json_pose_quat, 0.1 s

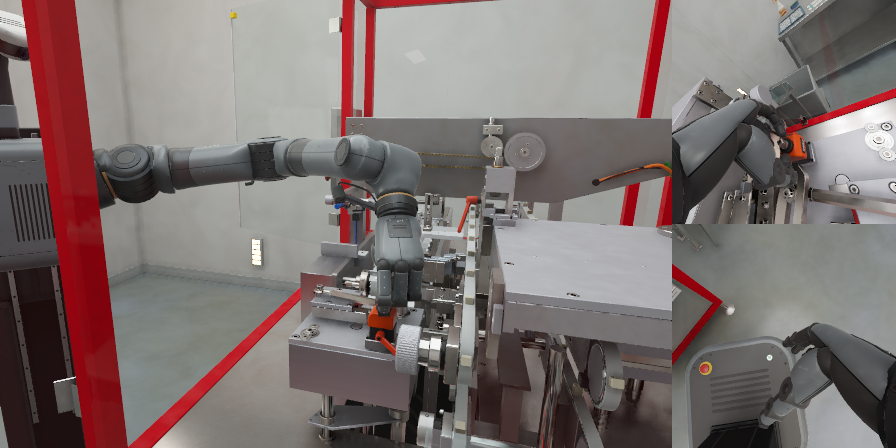R 128 -178 481, -32 65 -69, 65 -38 -66, 96, tips 17 -13 122, 29 106 124, 6 107 125, -18 107 121. L 602 520 1094, -1 0 -100, -90 44 1, 14, tips 17 -25 108, 26 -68 109, 6 -44 75, -13 -40 66. Camera 1084 182 1356, -86 45 -23, 46 89 1
{"right": {"position": [0.128, -0.178, 0.481], "rotation": [0.393, -0.830, -0.395, 0.004], "gripper": 0.096, "thumb": [0.017, -0.013, 0.122], "index": [0.029, 0.106, 0.124], "middle": [0.006, 0.107, 0.125], "ring": [-0.018, 0.107, 0.121]}, "left": {"position": [0.602, 0.520, 1.094], "rotation": [0.002, 0.529, -0.849, -0.004], "gripper": 0.014, "thumb": [0.017, -0.025, 0.108], "index": [0.026, -0.068, 0.109], "middle": [0.006, -0.044, 0.075], "ring": [-0.013, -0.040, 0.066]}}

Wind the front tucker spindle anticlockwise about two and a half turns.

{"right": {"position": [0.129, -0.178, 0.481]}, "left": {"position": [0.602, 0.520, 1.093], "rotation": [0.003, 0.530, -0.848, -0.004], "thumb": [0.016, -0.025, 0.108], "ring": [-0.013, -0.041, 0.066]}}
